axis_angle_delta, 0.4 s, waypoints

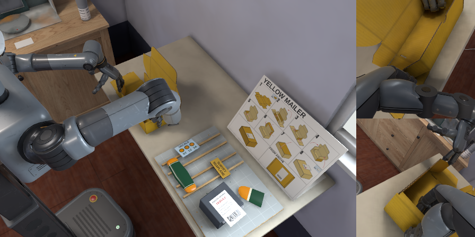R 517 -87 882, 1 -13 -99, -1 99 -13, 3, tips 18 28 125, 24 48 115, 6 47 112, -12 42 106. L 482 222 905, -29 21 -93, -76 55 36, 96, tips 97 23 82, 29 -105 124, 6 -106 125, -18 -107 121. Base. Camera 21 -731 2019, 41 42 -81, 71 -70 0

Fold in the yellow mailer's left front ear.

right position: -0.1 -0.2 -1.3; rotation: 0.73 0.66 -0.21 0.6; gripper: 0.1; thumb: 0.3 3.4 -1.2; index: -0.1 -0.8 -0.4; middle: 0.0 -0.7 -0.4; ring: 0.1 -0.4 -0.3
left position: 3.0 -5.3 -0.2; rotation: 0.65 0.73 0.19 1.2; thumb: 1.6 -0.9 -2.0; index: 0.0 -0.1 0.0; middle: 0.0 -0.2 0.0; ring: 0.0 0.0 0.0
base: 0.0 0.0 0.0
